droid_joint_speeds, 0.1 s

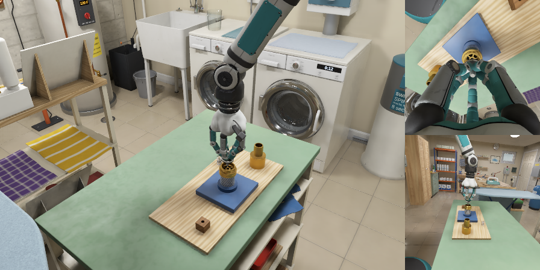R joints -5 46 103 1 31 16, 579 48 163, -1 0 -100, 98 -20 -1, 8, tips 0 -12 147, 12 -4 146, 8 10 147, -7 10 147, -11 -4 147. Torso joints 862. Base. Camera 268 774 730, 40 -74 -54, -88 -47 -2

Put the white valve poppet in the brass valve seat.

[0.02, 0.02, -0.02, 0.05, 0.01, -0.09, 1.00, 0.000, 0.000, 0.000, 0.000, 0.000, 0.000, 0.000, 0.000, 0.000, 0.000, 0.000, 0.000, 0.000, 0.000, 0.000, 0.000, 0.000, 0.000, 0.00]
